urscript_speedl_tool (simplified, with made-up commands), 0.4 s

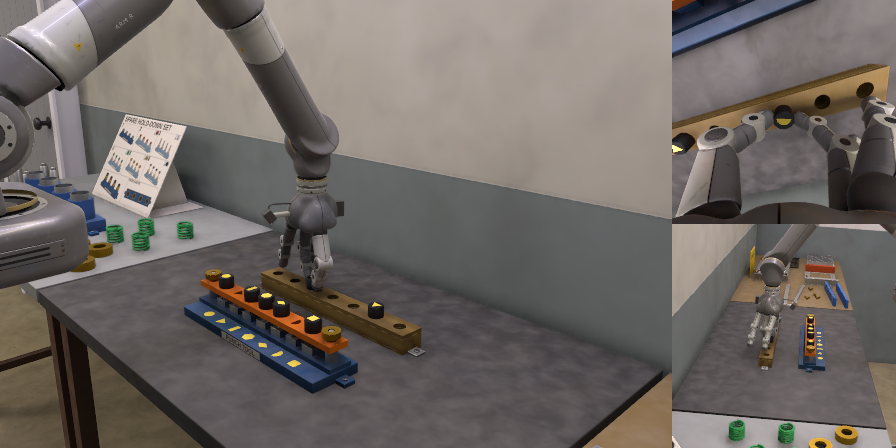R -47 467 1202, 0 100 0, -38 0 93, 24, tips 0 -25 176, 30 106 171, 0 22 178, -30 106 171. Camera 1382, 0 29 96, 100 0 0

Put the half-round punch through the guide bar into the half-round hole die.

speedl(in_tool([0.003, -0.003, -0.074, 0.00, 0.00, 0.05]), a=5)
rq_move(240)
set_thumb([0.000, 0.000, 0.000])
set_index([0.000, -0.012, 0.005])
set_middle([0.000, 0.000, 0.000])
set_ring([0.000, -0.013, 0.008])
